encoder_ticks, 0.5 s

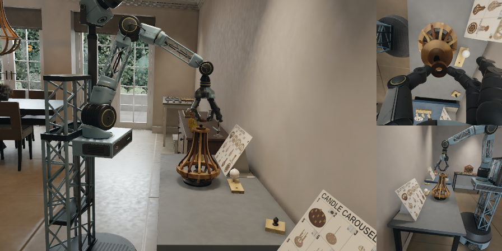R joints -65 20 -55 108 18 61 -13, 596 194 391, 1 0 -100, 96 28 1, 33, tips 0 -30 175, 30 95 176, 0 27 178, -30 94 177. Torso joints 493. Base. Camera 655 -1475 674, -8 98 -20, 99 10 5
1306,2273,1424,3282,2255,2737,1899,33,0,-30,175,30,95,176,0,27,178,-30,94,177,493,0,0,2048

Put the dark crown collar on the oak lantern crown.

1295,2273,1432,3300,2258,2723,1911,18,0,-18,172,30,95,176,0,10,172,-30,94,177,493,0,0,2048
